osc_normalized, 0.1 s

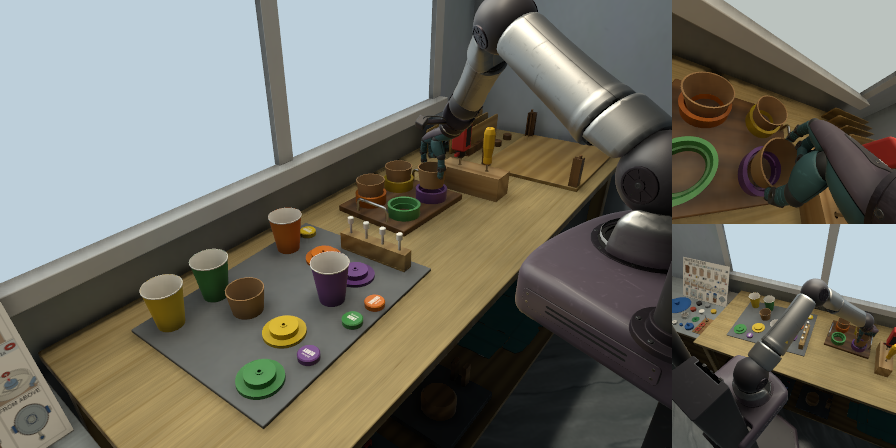R 718 -196 106, 0 0 -100, 98 -20 0, 47, tips 15 5 124, 15 88 126, 6 45 63, -10 42 56, -22 42 51. Base. Camera -215 655 645, 76 -43 -49, -52 -85 -5

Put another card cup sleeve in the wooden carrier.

[0.000, 0.001, -0.031, 0.000, 0.000, 0.000, 0.34, 0.000, 0.000, 0.000, 0.000, 0.000, 0.000, 0.000, 0.000, 0.000, 0.000, 0.000, 0.000, 0.000, 0.000, 0.000, 0.000, 0.000, 0.000]
